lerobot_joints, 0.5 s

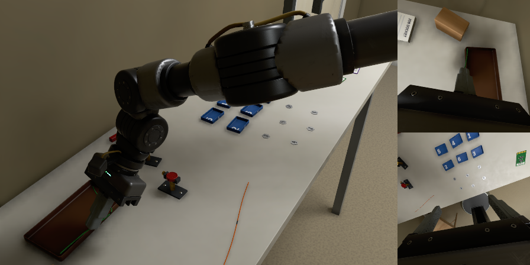R joints 124 -20 -124 75 -51 41 -170, 506 101 316, 0 0 -100, 0 -100 0, 110. L joints 73 43 -105 46 -59 -27 6, 584 652 47, 10 58 -81, 99 -5 10, 0. Torso joints 809. Camera 61 931 661, 54 -60 -59, -74 -67 0
{"right_j1.pos": 123.7, "right_j2.pos": -19.9, "right_j3.pos": -124.5, "right_j4.pos": 75.4, "right_j5.pos": -50.6, "right_j6.pos": 41.5, "right_j7.pos": -169.7, "right_grip.pos": 100, "left_j1.pos": 72.7, "left_j2.pos": 43.3, "left_j3.pos": -105.3, "left_j4.pos": 46.5, "left_j5.pos": -59.2, "left_j6.pos": -27.2, "left_j7.pos": 5.9, "left_grip.pos": 0, "t1.pos": 808.8}

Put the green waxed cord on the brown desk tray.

{"right_j1.pos": 123.7, "right_j2.pos": -19.9, "right_j3.pos": -124.5, "right_j4.pos": 75.4, "right_j5.pos": -50.6, "right_j6.pos": 41.5, "right_j7.pos": -169.7, "right_grip.pos": 100, "left_j1.pos": 73.5, "left_j2.pos": 47.2, "left_j3.pos": -109.2, "left_j4.pos": 51.7, "left_j5.pos": -48.5, "left_j6.pos": -26.0, "left_j7.pos": -6.4, "left_grip.pos": 0, "t1.pos": 808.8}
